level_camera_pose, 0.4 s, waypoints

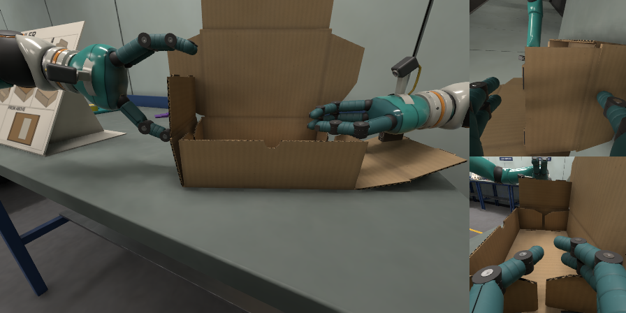R 147 72 326, -99 15 6, 5 -11 99, 16, tips 0 -13 144, 12 15 146, -12 24 147. L -83 24 310, 98 20 -2, -20 98 -1, 117, tips 0 69 145, 12 -65 147, -12 -65 147. Base. Head 4 22. Camera 151, 0 38 93, 100 0 0
R537518332401515506505489599016t500500500i500500500m500500500 L479506327598520498480598499117t500500500i500500500m500500500 B500500500 E500500

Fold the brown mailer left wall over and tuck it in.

R537523331401514505504493600009t500502499i500496499m500492498 L480506328599516498484599499113t500497500 E500499
